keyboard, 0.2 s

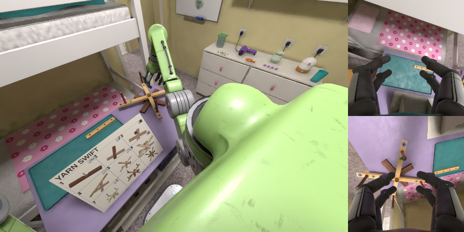R -122 428 583, -22 97 7, -75 -12 -65, 46, tips 18 -31 147, 18 31 147, -18 31 146, -18 -31 147. L -652 264 217, -44 82 37, 46 -14 87, 65, tips 18 40 146, 18 -41 146, -18 -41 147, -18 41 146. Base. Head -50 52. Camera 745, 0 79 61, 100 0 0

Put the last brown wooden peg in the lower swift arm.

esc
